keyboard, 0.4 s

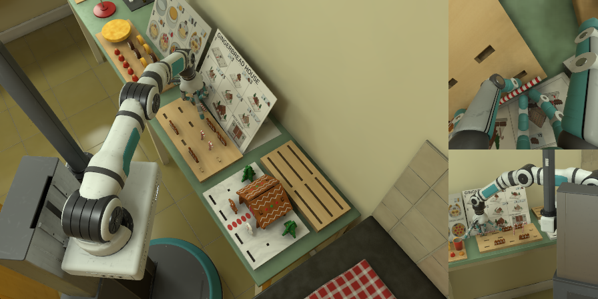R -199 1336 1045, 7 100 4, 83 -8 55, 22, tips 0 -19 146, 113 -37 129, 11 15 147, -11 15 146, -113 -36 129. Base. Camera 1370, -5 86 50, 100 6 0

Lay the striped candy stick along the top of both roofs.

> x9 thumb 0 3 0 middle -3 -4 0 ring 3 -4 0 little 1 1 1
